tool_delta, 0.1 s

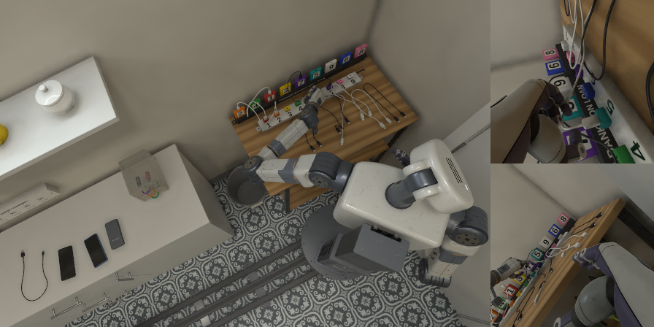R 482 1415 453, -92 -2 40, 40 -1 92, 96, tips 15 -12 123, 21 106 124, 4 106 125, -13 107 122, -28 104 102. L 134 1359 799, -38 54 75, -89 0 -45, 11, tips 18 -29 107, 17 -66 108, 6 -44 74, -10 -40 65, -21 -39 60. Base. Camera 2256, -13 94 32, 99 13 0

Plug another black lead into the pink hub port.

R500500500r500500500 L510496462500525499499t500500500i500501500m500500500r500500501l501500500 B500500500
